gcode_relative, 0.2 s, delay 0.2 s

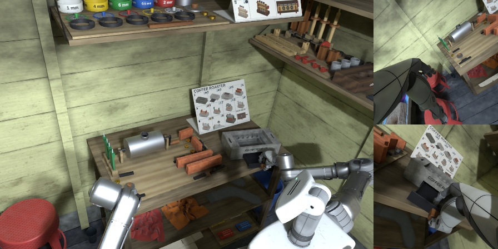R 640 -470 36, 23 -8 -97, 93 -28 24, 28, tips 15 29 134, 26 73 135, 6 73 135, -11 47 60. L 484 469 321, 0 0 -100, -100 0 0, 104, tips 9 10 133, 25 -112 135, 7 -113 135, -11 -113 131. Base. Camera -237 604 1202, 70 -43 -58, -48 -88 7

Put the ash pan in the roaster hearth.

T1 G91 G1 X14.5 Y-3.7 Z-0.5 A0.0 B0.0 C0.0 S13.2
